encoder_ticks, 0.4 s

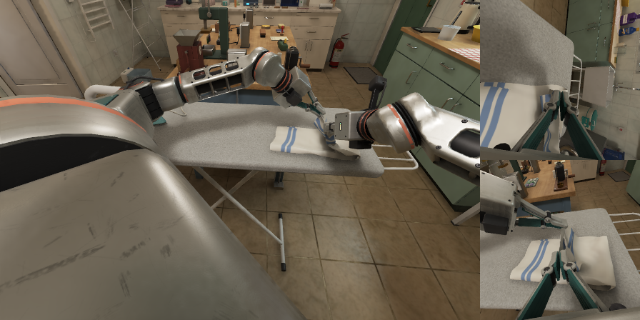R joints 96 -6 -94 73 -134 47 31, 646 278 981, 48 65 -58, 80 -59 0, 2. L joints 62 62 -50 99 -120 57 60, 726 364 965, 70 -38 -60, 37 -53 76, 3. Torso joints 238. Camera 124 63 1327, 46 55 -69, 77 -64 0
3143,1976,979,2883,524,2578,2398,2,2752,2757,1481,3170,684,2695,2727,3,238

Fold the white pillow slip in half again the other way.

3112,1937,975,2870,496,2548,2405,3,2672,2831,1505,3200,754,2621,2701,4,238
